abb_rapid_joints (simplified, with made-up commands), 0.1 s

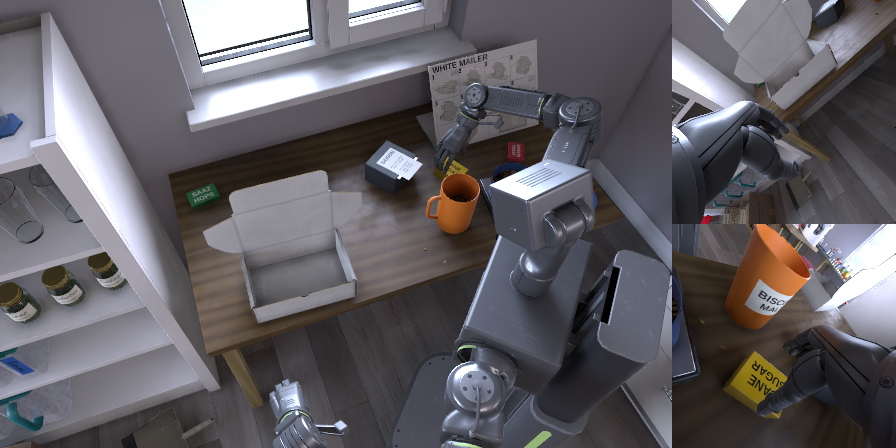R joints 69 100 -90 86 134 -73 -101, 323 -522 80, 0 0 -100, 30 95 0, 78, tips 13 -6 105, 17 85 105, 4 84 105, -11 85 103, -23 84 88. L joints 85 103 -88 130 105 -48 -24, 374 319 166, 6 -6 -100, -70 70 -8, 44, tips 12 -11 105, 17 -67 105, 3 -68 105, -10 -68 102, -23 -70 91. Torso joints 643. Base. Camera 133 548 1261, 28 -50 -82, -89 -44 -3
T_ROB_R: MoveAbsJ [69.2,100.1,-89.6,85.8,134.4,-72.9,-100.6], v10, fine, tool0;
T_ROB_R: g_MoveTo 77.8;
T_ROB_R: Set_thumb [12.6,-5.9,104.5];
T_ROB_R: Set_index [17.4,84.9,105.4];
T_ROB_R: Set_middle [3.5,84.0,105.4];
T_ROB_R: Set_ring [-10.8,84.6,102.6];
T_ROB_R: Set_little [-23.2,84.2,87.8];
T_ROB_L: MoveAbsJ [85.2,102.5,-87.8,130.1,104.8,-47.8,-23.8], v10, fine, tool0;
T_ROB_L: g_MoveTo 43.7;
T_ROB_L: Set_thumb [12.4,-11.2,104.8];
T_ROB_L: Set_index [17.5,-67.3,105.4];
T_ROB_L: Set_middle [3.2,-67.5,105.1];
T_ROB_L: Set_ring [-10.4,-67.7,102.0];
T_ROB_L: Set_little [-23.4,-69.5,91.3];
Set_torso [643.2];
Set_base [0.0,0.0,0.0];

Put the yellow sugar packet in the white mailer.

T_ROB_R: MoveAbsJ [67.4,98.2,-93.0,82.9,136.8,-69.8,-104.8], v150, fine, tool0;
T_ROB_R: Set_index [17.3,84.8,105.5];
T_ROB_R: Set_middle [3.6,84.1,105.3];
T_ROB_R: Set_ring [-10.7,84.0,102.5];
T_ROB_R: Set_little [-23.5,84.4,87.7];
T_ROB_L: g_MoveTo 43.8;
T_ROB_L: Set_thumb [12.5,-11.1,104.8];
T_ROB_L: Set_index [17.4,-67.1,105.4];
T_ROB_L: Set_middle [3.2,-68.0,105.0];
T_ROB_L: Set_ring [-10.4,-67.2,101.9];
T_ROB_L: Set_little [-23.4,-69.7,91.3];
Set_base [0.1,0.0,0.0];
